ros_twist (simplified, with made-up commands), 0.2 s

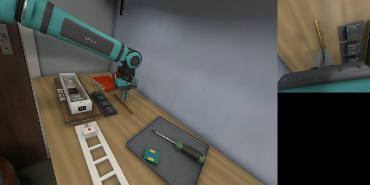R 803 105 35, 0 0 -100, -98 -20 0, 8. Camera 584 -435 389, 43 78 -45, 90 -39 19

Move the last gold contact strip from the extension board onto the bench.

twist: {linear: {x: -0.069, y: 0.027, z: 0.170}, angular: {x: 0.00, y: 0.00, z: 0.00}}
gripper: {position: 0.009}
